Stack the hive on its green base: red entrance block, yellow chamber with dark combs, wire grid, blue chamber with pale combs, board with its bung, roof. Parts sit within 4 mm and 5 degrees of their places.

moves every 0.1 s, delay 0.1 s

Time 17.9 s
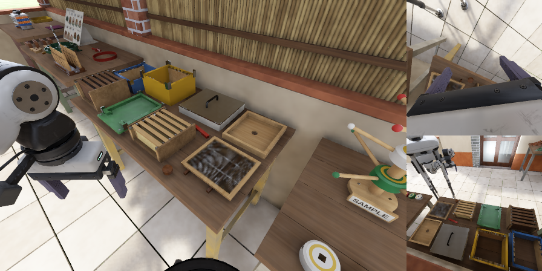C543 R441587297501600500400501498110e414558215 E499542

hold
R500498500
R500492500e500492500
R500485500e500484500
R500478500e500478500
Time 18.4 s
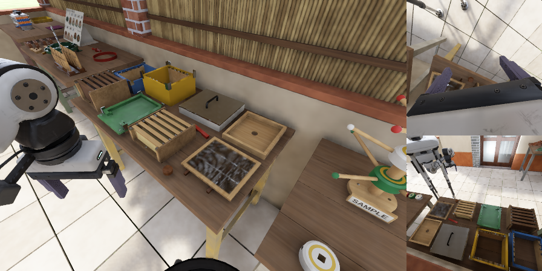C543 R441587297501600500400501498110e414558215 E499542

R500473500e500476501
R500473500e500476501
R500476500e500477500
R500479500e500478500
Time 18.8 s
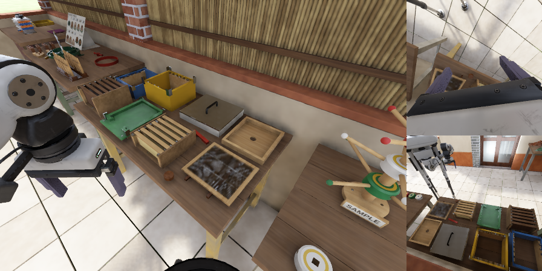C543 R441585297501600500400501498110e414557216 E499542

R500478500e500477500
R500477500e500477500
R500478500e500478500
R500479500e500478500
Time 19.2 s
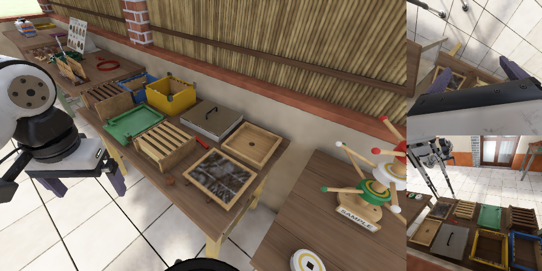C543 R441585297501600500400501498110e414557216 E499542

R500480500e500479499
R500485500e500482499
R500493500e500489499
R500498500e500496500
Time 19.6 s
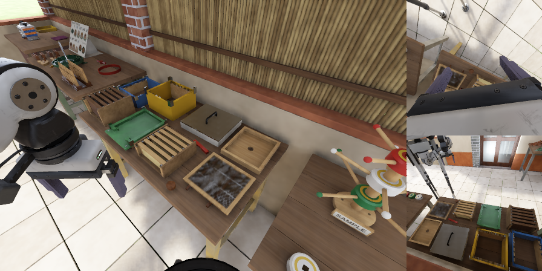C543 R441587297501600500400501498110e414558215 E499542

hold
hold
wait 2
B501501500
B502503499
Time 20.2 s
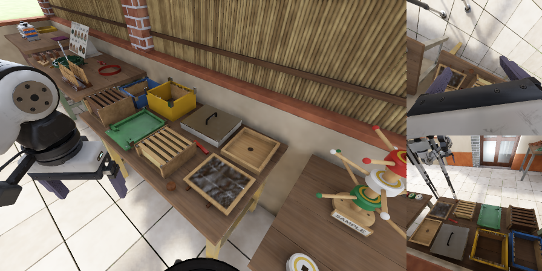C543 R441587297501600500400501498110e414558215 E499542

B504507498
B506510497
B508513496
B509515495
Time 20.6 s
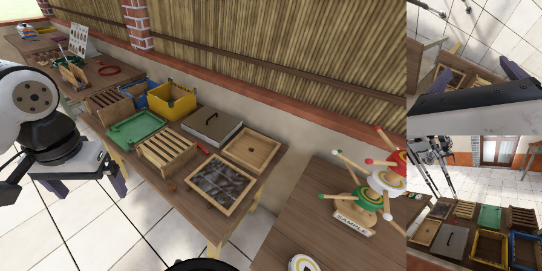C543 R441587297501600500400501498110e413558216 E499542

B511518494
B513521493
B514524492
B516526492
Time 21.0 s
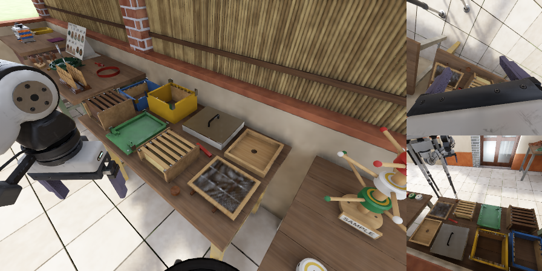C543 R441587297501600500400501498110e413558216 E499542

B517529491
B519531490
B520533489
B522535489
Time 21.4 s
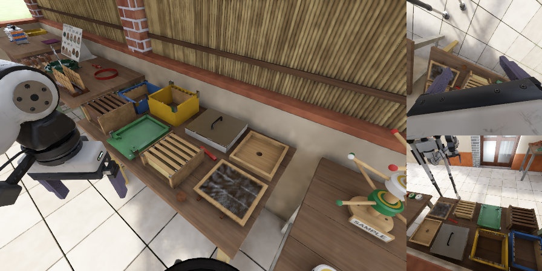C543 R441587297501600500400501498110e413558217 E499542

B523537488
B524539488
B525541487
B526543487
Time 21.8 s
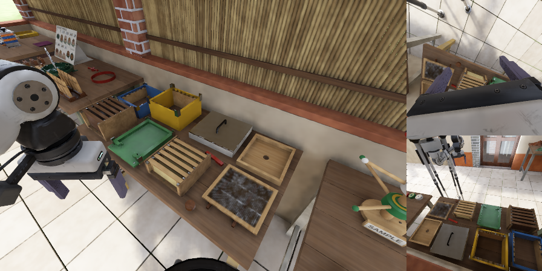C543 R441587297501600500400501498110e412558217 E499542

B527544486
B527544486
B528545485
B528546485
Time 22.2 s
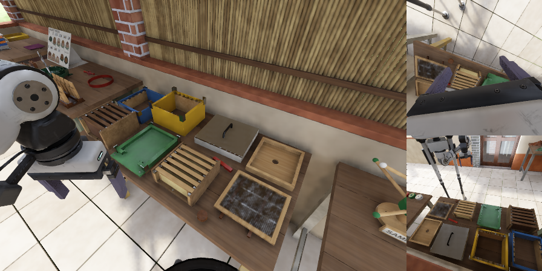C543 R441587297501600500400501498110e414558215 E499542

B529547485
B529547485
B529548485
B529548485
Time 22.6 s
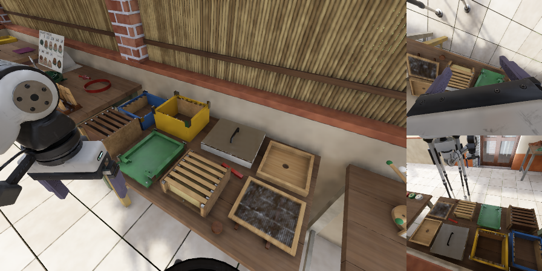C543 R441587297501600500400501498110e412558217 E499542

B529547485
B529546485
B529546485
B528546486
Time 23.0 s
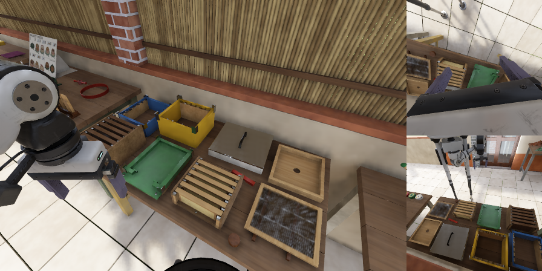C543 R441587297501600500400501498110e412558217 E499542

B527545486
B527543486
B526542486
B525540487
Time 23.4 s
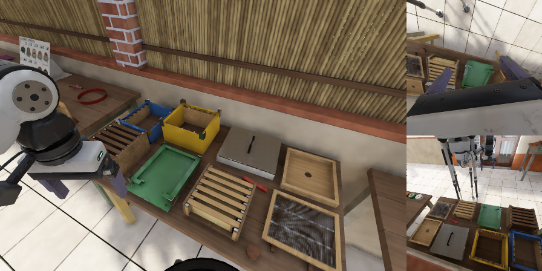C543 R441587297501600500400501498110e412558217 E499542

B524539488
B523537489
B521535489
B520533489
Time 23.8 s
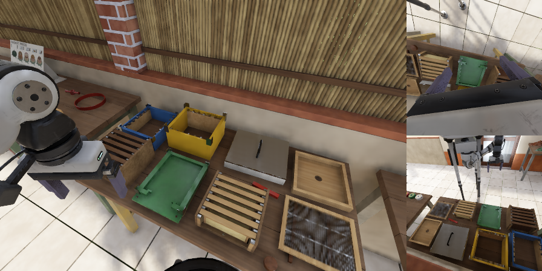C543 R441587297501600500400501498110e413558217 E499542

B519531490
B517529491
B516526492
B514523492
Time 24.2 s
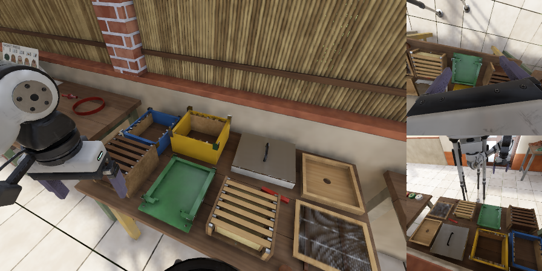C543 R441587297501600500400501498110e414558215 E499542

B513520493
B511518494
B509515496
B507512497
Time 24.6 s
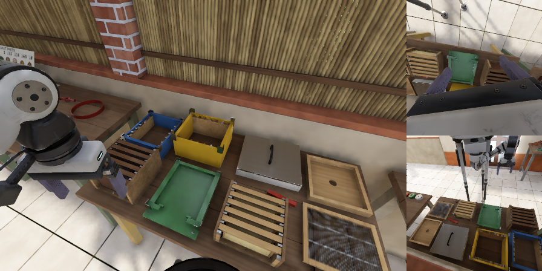C543 R441587297501600500400501498110e414558216 E499542

B505509497
B504507498
hold
hold
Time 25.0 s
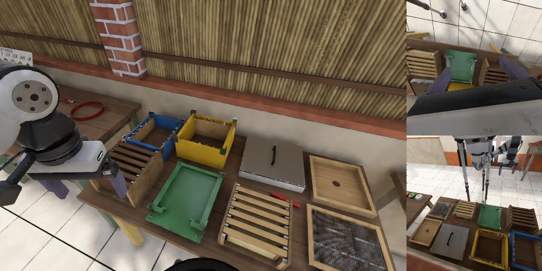C543 R441587297501600500400501498110e414558215 E499542

hold
hold
hold
hold
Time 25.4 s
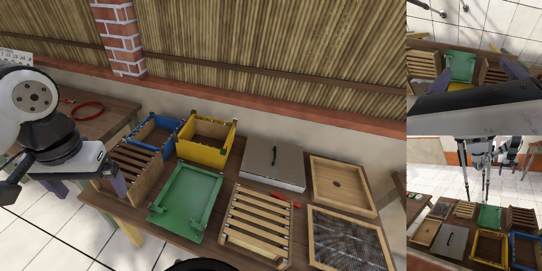C543 R441587297501600500400501498110e414558215 E499542

E491508
E470526
E449545
E442551
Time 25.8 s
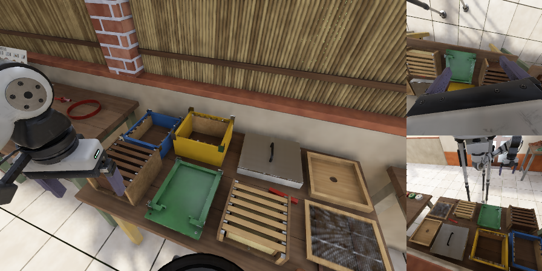C546 R437586294501600500400501492110e415556211 E496545

E457539
hold
hold
hold
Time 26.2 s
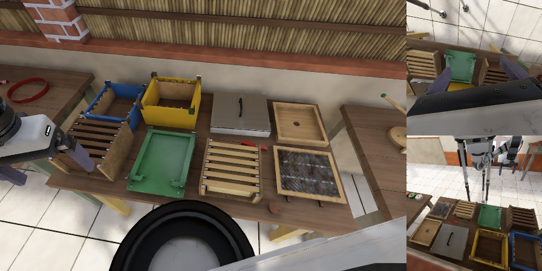C555 R426582284501600500403501475110e419553199 E485554

hold
hold
hold
R505504506500499500500
R511508513500497500500
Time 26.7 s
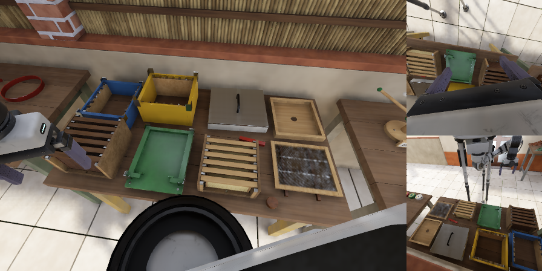C555 R426583285501600500403501474110e419553199 E485554

R520515523500494500500
R527520532500492500460
R533523536500490500460e488482536
R535524537500490500460e489480540
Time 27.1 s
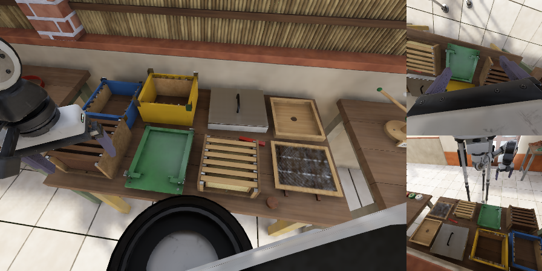C555 R437590297501600500407500464108e415548210 E485554

R537524535501490500460
R538524535501490500460e486495551
R539524534501490500460e485504556
R539524533501490500460e486512561
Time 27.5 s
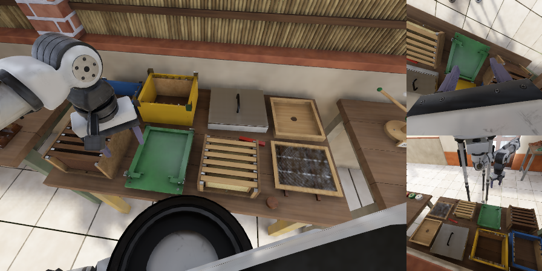C555 R453600311500600500413500451060e409544232 E485554

R540524531501490500465e490513562
R542524530501490499500
R543524528500490499500
R543524527500490500500
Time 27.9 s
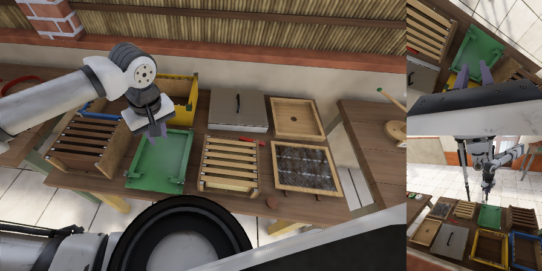C555 R470611323500600500421500439025e408546258 E485554

R544524527501490500500e512507562
R544523526501490500500e513519562
R544523525501490499500e518518559
R545524524501490499500
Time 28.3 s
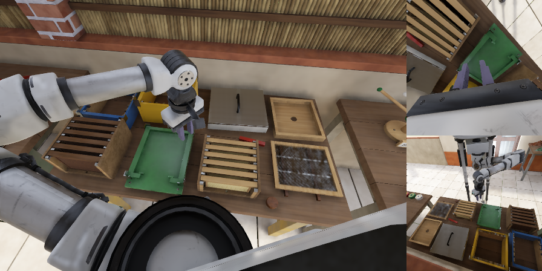C555 R488621334500600500431500428025e414551283 E485554

R545524525501490500500
R545523525500490500500
R545523525500490500500
R545523524501490499500
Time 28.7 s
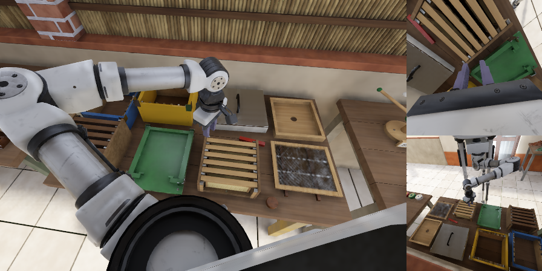C555 R507631344500600499442499419025e428554305 E485554

R545524524501490499500
R545524525500490500500
R545523525500490500500
R545523525501490499500
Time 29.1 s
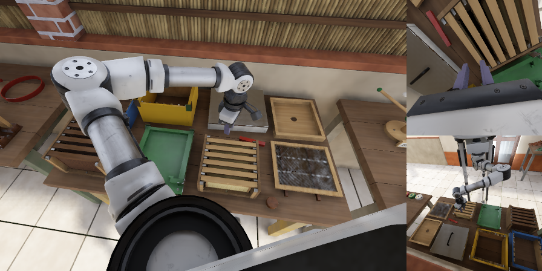C555 R526641354499600499454499411025e445561321 E485554

R545523525501490499500
R543525524501491500500
R535529519500493500500
R525531514500494500500
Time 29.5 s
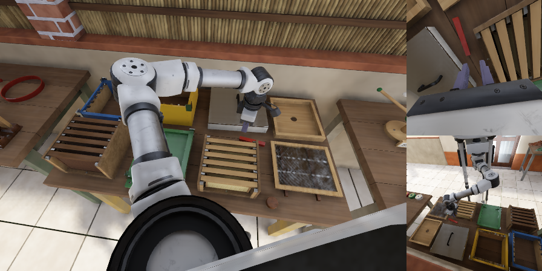C555 R544652363499600499466499406025e463569331 E485554

R512524508
R504515503501499499500
R500506501
hold
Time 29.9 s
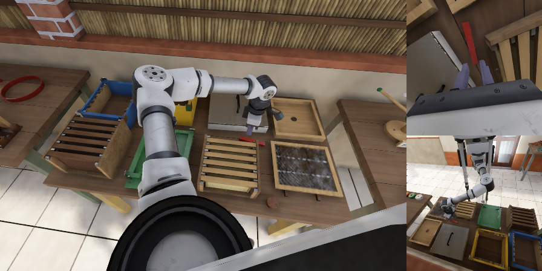C555 R547660366500600500469500405025e467574333 E485554

hold
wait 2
R501508500
R502517500
R504529499
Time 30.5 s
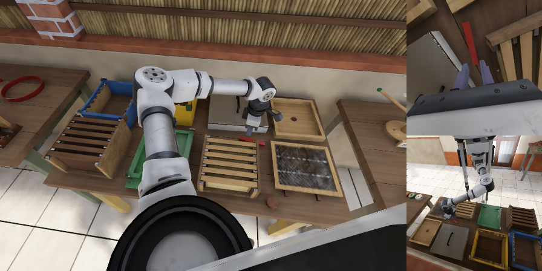C555 R547663366500600500469500405025e467576333 E485554

R505535500
R504534500
R502526500
R500516500
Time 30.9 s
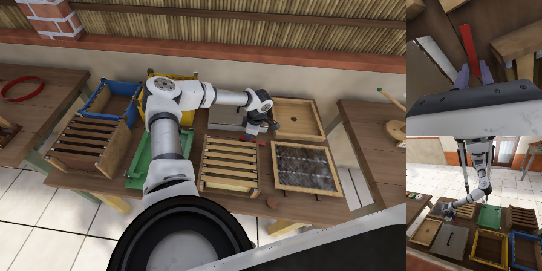C555 R549675366500600500469500405025e470582334 E485554

R500508500
hold
R500501500500499500500
hold
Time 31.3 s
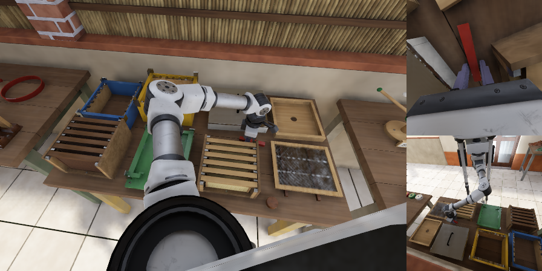C555 R549678366500600500469500405025e471584334 E485554

R500500500
hold
hold
R500500500500500500475
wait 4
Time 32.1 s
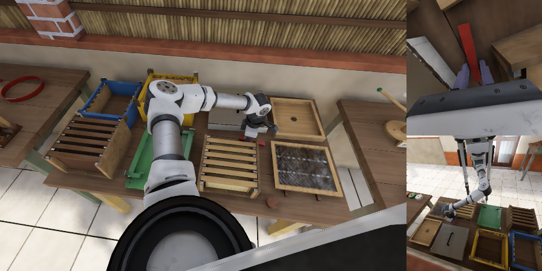C555 R549678366500600500470500405022e471584334 E485554

hold
R500497500
R500492500
R500482500
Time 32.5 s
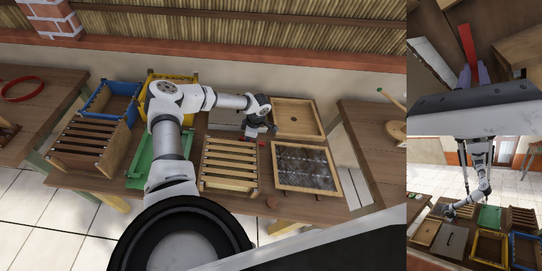C555 R549677365500600500470500405017e471583334 E485554

R500472500
R500463499
R500457500
R500458500
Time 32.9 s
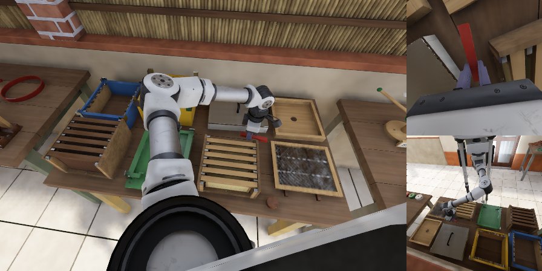C555 R549667366500600500470500405017e469578333 E485554

R500466500
R500478499
R500488500
hold
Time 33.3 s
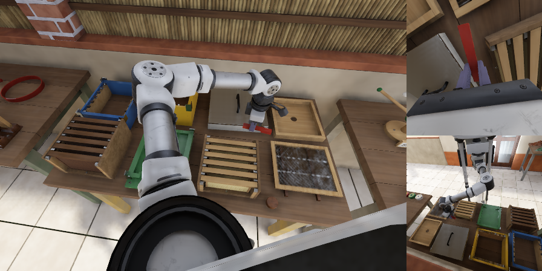C555 R549652365500600500470500405017e467570333 E485554

hold
R500500500
hold
hold
R493500497
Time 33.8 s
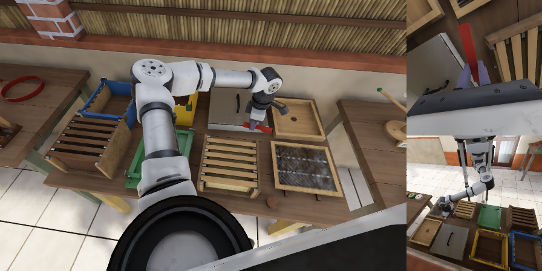C555 R549652365500600500470500405017e467570333 E485554

R483500492
R469500486500499500500
R458499481500498500500
R452499478500497500500
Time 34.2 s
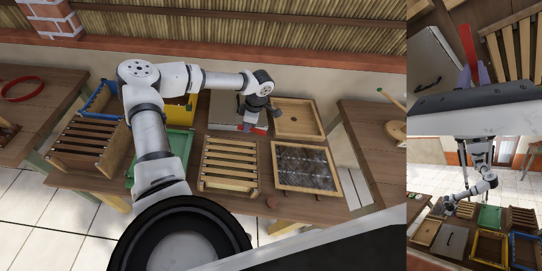C555 R537652360500600500471500404017e456567328 E485554

R450500476
R449500476499498501500
R449499476499498501500e456494468
R450499476500497500500
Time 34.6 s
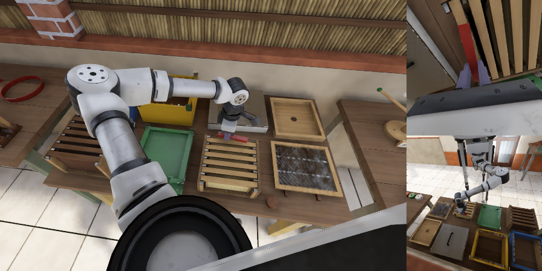C555 R516651351500600500474500403017e437564316 E485554

R450499476500497500500
R449500477
R449500477499498500500
R449500476499497500500
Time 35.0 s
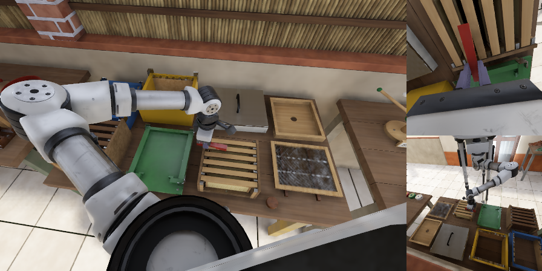C555 R495651341500600500478500403017e421561299 E485554

R450499476
R450500477500498501500
R450501477500498501500
R449503476500497500500
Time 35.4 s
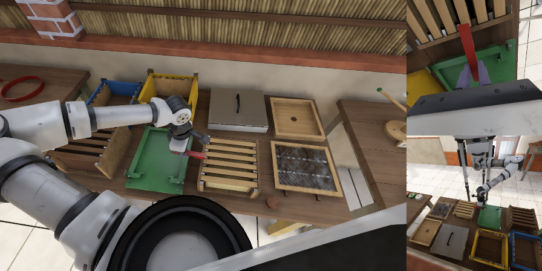C555 R477651332500600500481500402017e412558283 E485554

R450505477
R450507477499498500500
R451509478499498501500
R456512480500497501500
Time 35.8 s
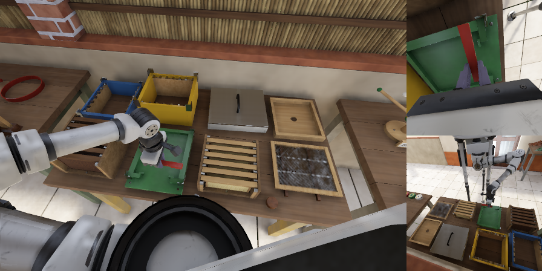C555 R453654322500600500484500401017e405555256 E485554

R464514483
R479513490500499500500
R491511496
hold
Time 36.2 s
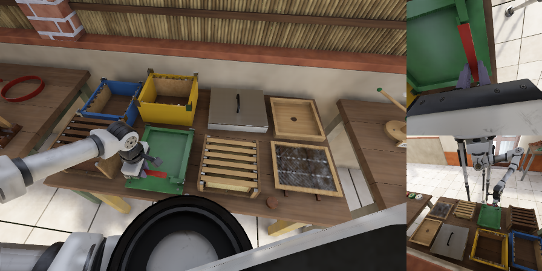C555 R443659317500600500486500401017e404557247 E485554

hold
hold
hold
hold
R501502500500500502500
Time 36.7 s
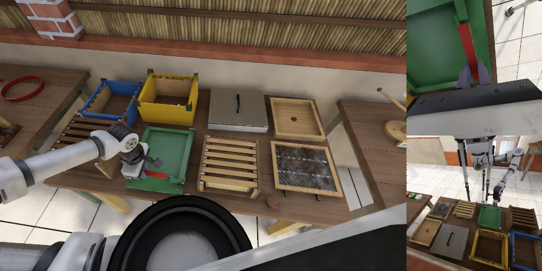C555 R443659317500600500486500401017e404557247 E485554

R501503500501500504500
R502504500501500507500
R502505499501499509500
R503506499501499509500
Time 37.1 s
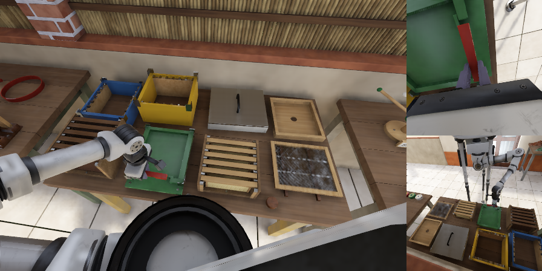C555 R444661317491600501486500401017e404556252 E485554

R502506499501500508500
R501509499501500505500
R501511500
R503510500
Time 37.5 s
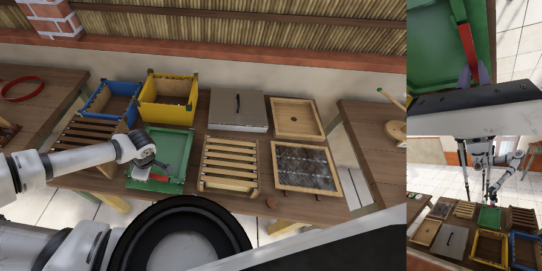C555 R444665316483599502487500401017e404558256 E485554

R506506499500500499500
R505506499499500495500
R502508500499500490500
R502510500499500488500
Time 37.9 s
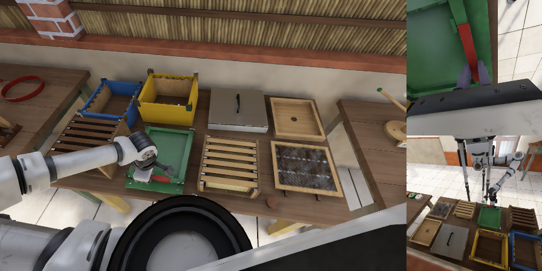C555 R445668316490599501487500401017e404561255 E485554

R501509501499500489500
R500507502499500493500
R500505502
hold
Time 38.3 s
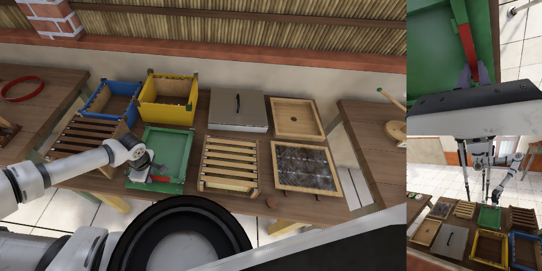C555 R445671317500600500487500401017e403564252 E485554

hold
R500501501500500500510
R500501501500500500509
hold
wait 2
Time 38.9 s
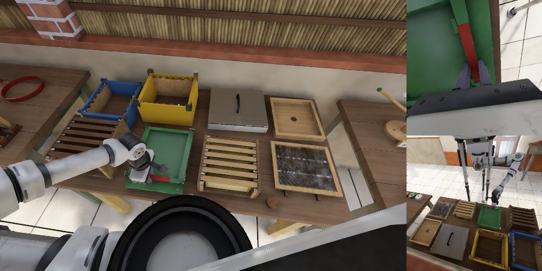C555 R445671317500600500487500401026e403564252 E485554

hold
R500496500
R500490500
R500478500
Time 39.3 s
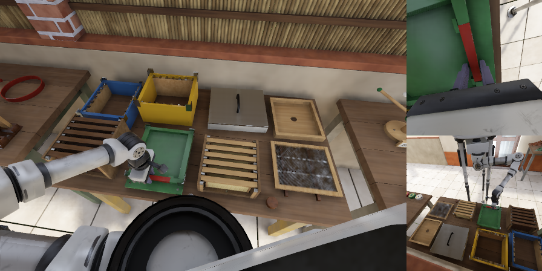C555 R446669317500600500487500401026e403563252 E485554

R500463501500499500500e504477489
R503458508500496500500
R508464521500490500500
R513473533500485500500
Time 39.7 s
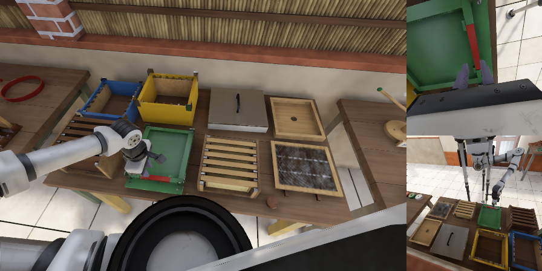C555 R447653321500600501493501400026e405554252 E485554

R516480540500482500500
R516484542500481500510
R516486542500481500500
R516486542500481500500
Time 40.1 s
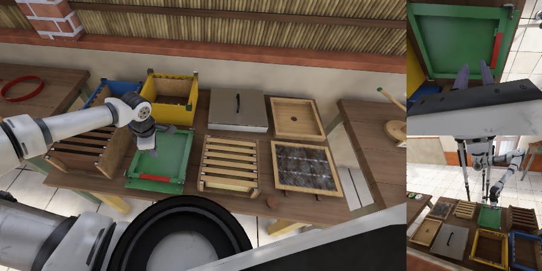C555 R453646338500600500520500402031e408553267 E485554

R517486541500481500500
R517485541500481500500
R516485542501482500500
R516486542501482500500
